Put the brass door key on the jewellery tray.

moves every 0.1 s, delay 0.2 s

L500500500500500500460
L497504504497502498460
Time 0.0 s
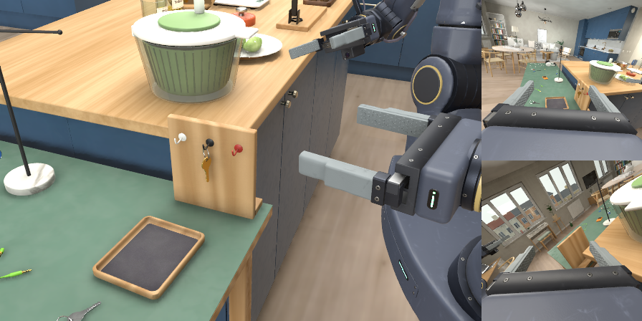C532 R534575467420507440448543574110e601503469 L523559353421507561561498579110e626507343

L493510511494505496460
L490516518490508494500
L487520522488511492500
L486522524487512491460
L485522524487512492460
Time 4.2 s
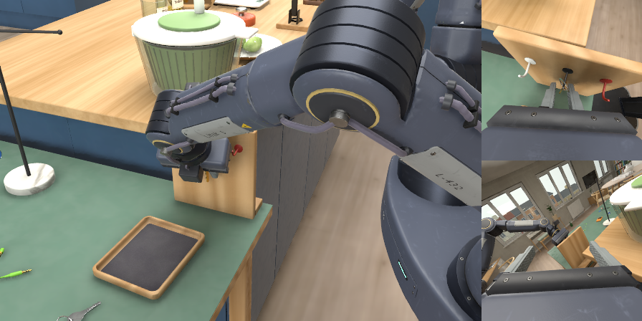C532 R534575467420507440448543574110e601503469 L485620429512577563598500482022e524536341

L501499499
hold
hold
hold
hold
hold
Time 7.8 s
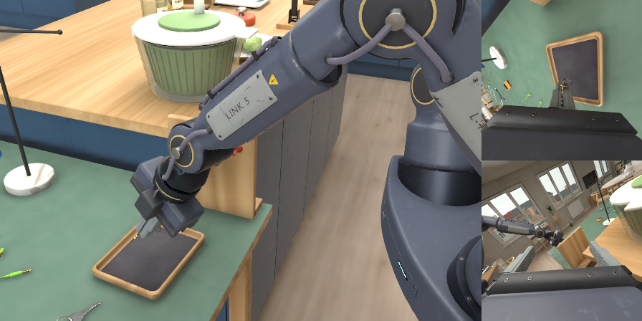C532 R534575467420507440448543574110e601503469 L460630397453585523560550438002e535524355

hold
hold
hold
L501504499
L501510499
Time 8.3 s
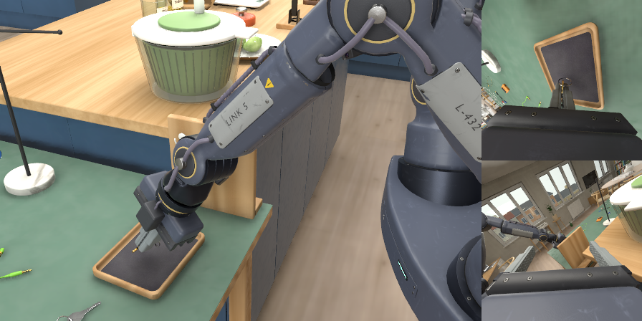C532 R534575467420507440448543574110e601503469 L460636397451585519556548432002e534526362

L501511499
L501508500
L501504500
hold
hold
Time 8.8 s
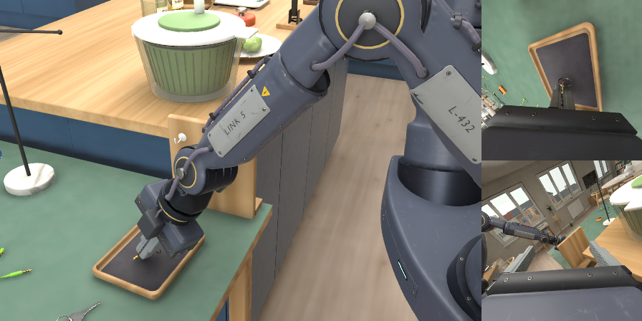C532 R534575467420507440448543574110e601503469 L460640397451585519556548432002e532529364

L501499499500500500514
L501499500500500500511
hold
hold
L501499499
hold
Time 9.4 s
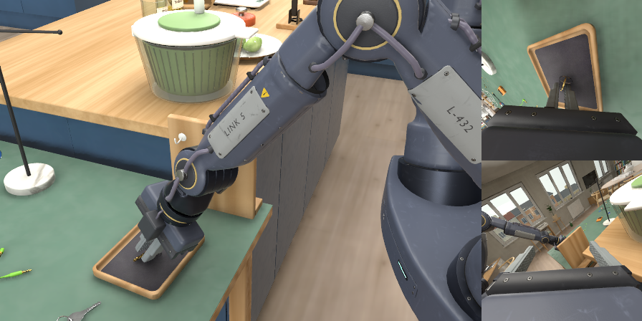C532 R534575467420507440448543574110e601503469 L460640397451585519556547432013e532529364

hold
L501499499
L501498499500500500505
L501496499
L501495499500500500517
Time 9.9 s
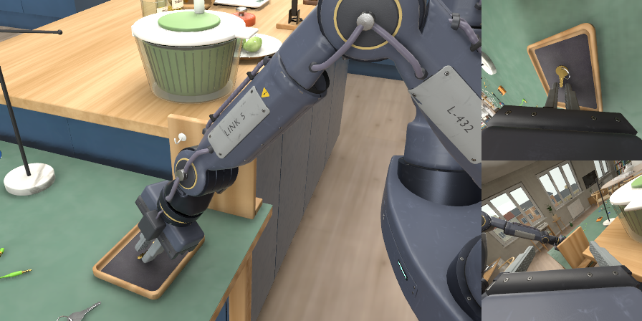C532 R534575467420507440448543574110e601503469 L460640397451585519556547432013e532529364

L503491499
L505486498500500500532
L508479497
L510474496500500500523
L513467495e519480480
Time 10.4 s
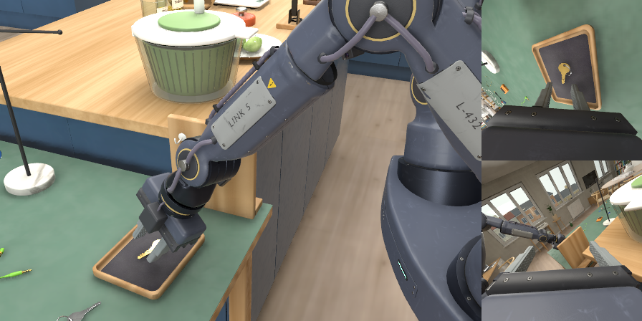C532 R534575467420507440448543574110e601503469 L461635396451585519556547432044e534526363

L515463494e522478477
L516463493e524480479
L514467494e523483483
L511474495
L508481497
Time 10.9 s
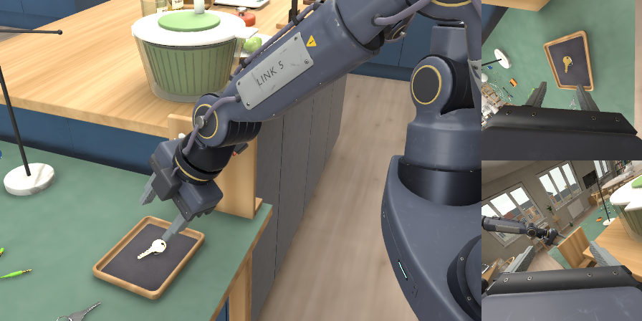C532 R534575467420507440448543574110e601503469 L468618393451585519556547432060e545516353

L505491498
L502497499
hold
hold
hold
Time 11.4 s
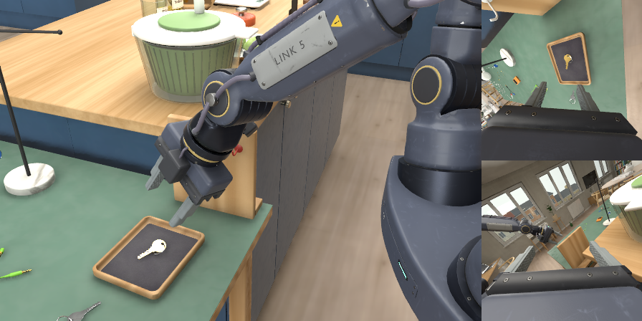C532 R534575467420507440448543574110e601503469 L471611393451585519556547432060e551512349

hold
hold
hold
hold
hold
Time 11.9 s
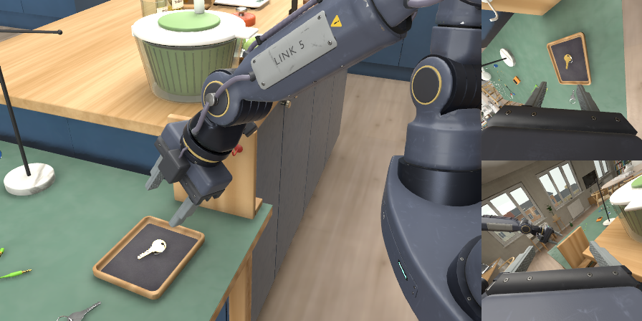C532 R534575467420507440448543574110e601503469 L471611393451585519556547432060e551512349

hold
hold
hold
hold
hold
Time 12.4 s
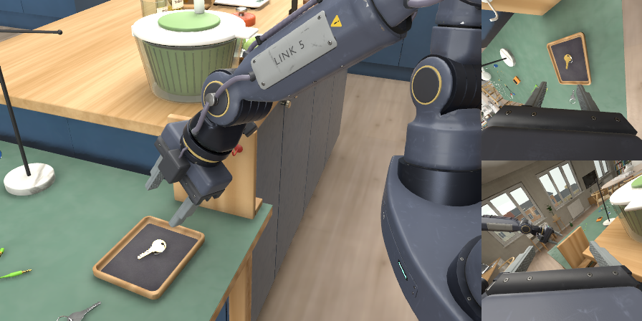C532 R534575467420507440448543574110e601503469 L471611393451585519556547432060e551512349

done
